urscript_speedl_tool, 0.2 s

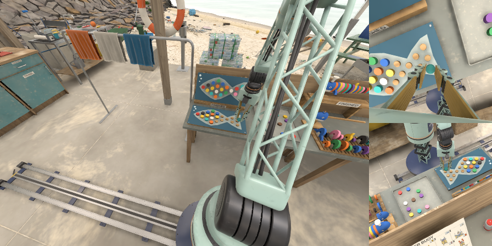R 422 681 693, 1 100 0, 72 -1 -69, 30. Base. Camera 772, 0 73 68, 100 0 0

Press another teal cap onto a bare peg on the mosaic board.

speedl(in_tool([-0.131, -0.189, -0.001, 0.00, 0.00, 0.00]), a=5)
rq_move(254)
set_base([0.000, 0.000, 0.00])
